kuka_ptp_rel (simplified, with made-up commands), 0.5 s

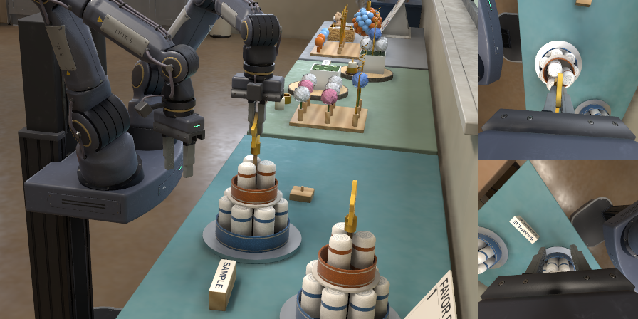R joints 26 -9 12 123 -20 62 -63, 289 -321 240, 0 0 -100, -85 53 0, 49. L joints -42 51 12 64 -22 83 -34, 422 -152 287, 0 0 -100, 100 -3 0, 8. Torso joints 515. Base. Camera 679 -1606 781, -19 91 -36, 98 21 3

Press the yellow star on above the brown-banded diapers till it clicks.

R: PTP_REL {A1 -0.01, A2 0.08, A3 0.02, A4 -0.06, A5 -0.02, A6 0.02, A7 0.03}
R: GRIP(49.1)
L: PTP_REL {A1 0.70, A2 0.75, A3 -0.29, A4 2.76, A5 -0.37, A6 -3.47, A7 0.41}
L: GRIP(0.0)
